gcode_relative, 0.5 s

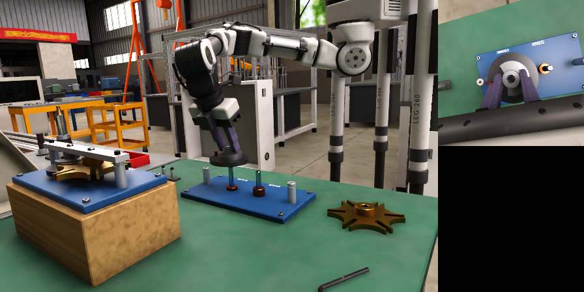R 718 48 927, -40 -17 -90, -38 92 -1, 30. Base. Camera 1079 691 1091, -45 -87 -22, -88 47 -7

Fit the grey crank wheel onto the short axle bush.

G91 G1 X-0.9 Y-2.2 Z-3.6 A0.0 B-0.3 C-3.1 S0.0
